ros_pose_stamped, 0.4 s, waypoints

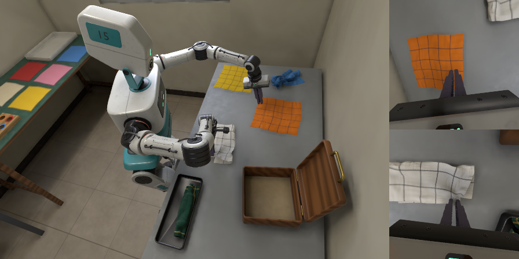R 343 -132 14, 0 0 -100, -30 -95 0, 10. L 643 128 87, 20 -6 -98, -93 29 -21, 4. Base. Camera 380 -800 1052, -9 63 -77, 99 -3 -15
right_pose: {position: {x: 0.3425, y: -0.1320, z: 0.0144}, orientation: {x: -0.989, y: 0.151, z: -0.002, w: 0.000}}
right_gripper: {position: 0.0098}
left_pose: {position: {x: 0.6428, y: 0.1277, z: 0.0873}, orientation: {x: -0.588, y: 0.802, z: -0.086, w: 0.064}}
left_gripper: {position: 0.0044}
base: {forward: 0.0000, left: 0.0000, turn_left: 0.000}

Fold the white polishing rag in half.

right_pose: {position: {x: 0.3417, y: -0.1332, z: 0.0119}, orientation: {x: -0.989, y: 0.150, z: 0.000, w: -0.001}}
right_gripper: {position: 0.0068}
left_pose: {position: {x: 0.6431, y: 0.1276, z: 0.0869}, orientation: {x: -0.588, y: 0.802, z: -0.086, w: 0.064}}
left_gripper: {position: 0.0072}
